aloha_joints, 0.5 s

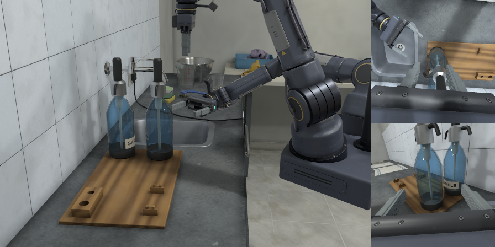R joints 6 86 32 57 46 54 54, 592 161 148, -2 100 -3, 100 2 0, 110. L joints -24 28 -23 64 -10 91 -139, 522 224 386, 1 1 -100, -61 79 0, 50. Torso joints 582. Base. Camera -421 1163 587, 67 -67 -33, -71 -71 0
[-0.423, 0.492, -0.400, 1.113, -0.171, 1.585, -2.419, 0.46, 0.107, 1.497, 0.559, 0.992, 0.809, 0.949, 0.937, 1.00, 0.582, 0.000, 0.000, 0.000]

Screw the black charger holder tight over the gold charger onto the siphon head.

[-0.449, 0.478, -0.392, 1.156, -0.177, 1.566, -2.384, 0.46, 0.109, 1.496, 0.558, 0.993, 0.809, 0.949, 0.936, 1.00, 0.582, 0.000, 0.000, 0.000]
